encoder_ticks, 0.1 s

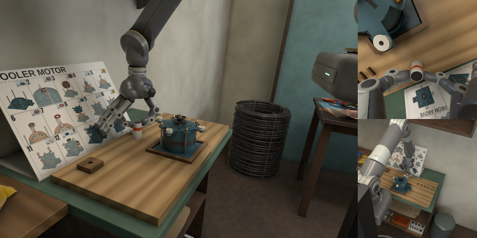R joints 8 57 4 86 -17 42 -65, 671 -49 74, 1 0 -100, 59 81 1, 27, tips 0 -28 158, 30 124 157, 0 23 161, -30 124 157. Torso joints 884. Camera 305 635 379, 28 -90 -34, -95 -32 6
2136,2701,2098,3032,1857,2525,1307,27,0,-28,158,30,124,157,0,23,161,-30,124,157,884

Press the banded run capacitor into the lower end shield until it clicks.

2136,2702,2098,3031,1857,2525,1307,11,0,-24,155,30,117,163,0,16,157,-30,117,163,884
